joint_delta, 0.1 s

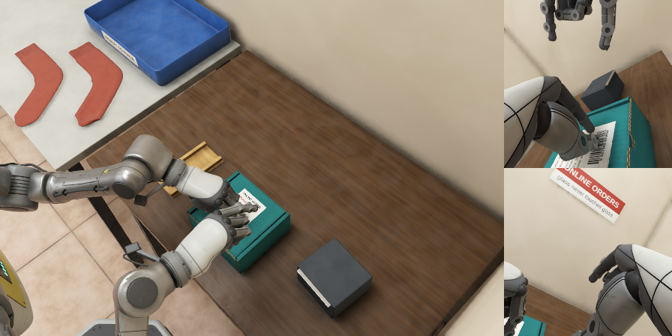R joints -9 25 -42 135 -50 -59 63, 482 -174 215, 69 2 -73, 72 -11 68, 55, tips 11 3 134, 16 100 135, 7 47 80, -11 43 71. L joints 15 14 -43 113 33 -52 -12, 514 -86 94, 19 -38 -90, -39 81 -43, 0, tips 17 -41 134, 17 -62 135, 7 -47 80, -11 -43 71. Torso joints 813. Base. Camera 255 -545 1022, 34 46 -82, 73 -68 -7

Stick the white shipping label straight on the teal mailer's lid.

R500499500498499500501512t498490500i500507500m500500500r500500500 L486501493505492503499507t498510502i500500500m500500499r500500500 B500500500
